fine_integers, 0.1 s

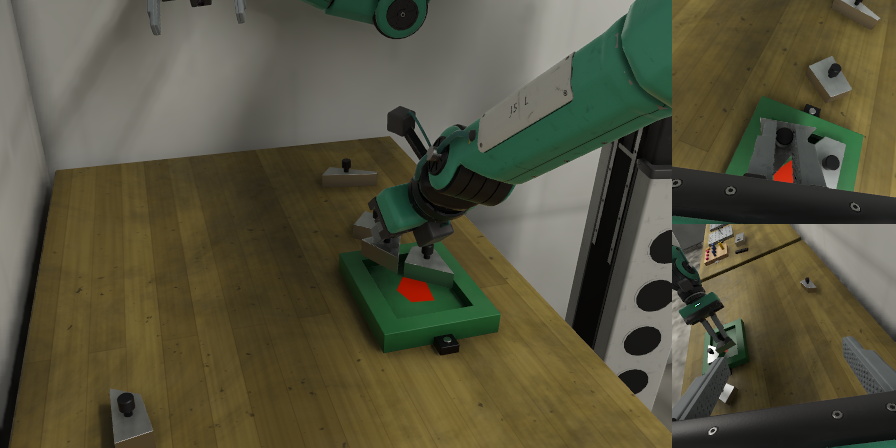R 608 -16 303, -9 87 -48, 99 4 -12, 110. L 359 236 91, 30 -63 -71, -91 -42 0, 15. Camera 482 982 522, -7 -87 -49, -100 7 1
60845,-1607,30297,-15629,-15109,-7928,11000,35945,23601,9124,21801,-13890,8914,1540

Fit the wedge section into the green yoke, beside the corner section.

60848,-1629,30299,-15614,-15108,-7944,11000,35334,22462,8905,20516,-15200,8387,0
